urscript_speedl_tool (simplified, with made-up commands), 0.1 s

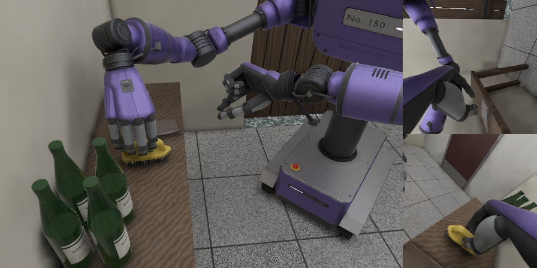R -180 661 720, 0 100 0, 37 0 -93, 20, tips 28 59 217, 36 106 220, 7 104 218, -22 101 212, -48 104 191. L 78 637 866, -83 56 -6, 8 2 -100, 11, tips 26 -55 218, 36 -106 219, 3 -77 131, -17 -70 116, -37 -68 105. Camera 748, 0 66 75, 100 0 0

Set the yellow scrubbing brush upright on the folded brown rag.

right: speedl(in_tool([0.002, -0.002, -0.096, 0.00, 0.00, 0.00]), a=5)
right: rq_move(248)
right: set_thumb([0.000, 0.000, 0.000])
right: set_index([0.000, 0.000, 0.000])
right: set_middle([0.000, 0.000, 0.000])
right: set_ring([0.000, 0.000, 0.000])
right: set_little([0.000, 0.000, 0.000])
left: speedl(in_tool([0.000, 0.000, 0.000, 0.00, 0.00, 0.00]), a=5)
left: rq_move(237)
left: set_thumb([0.000, 0.000, 0.000])
left: set_index([0.000, 0.000, 0.000])
left: set_middle([0.000, 0.000, 0.000])
left: set_ring([0.000, 0.000, 0.000])
left: set_little([0.000, 0.000, 0.000])
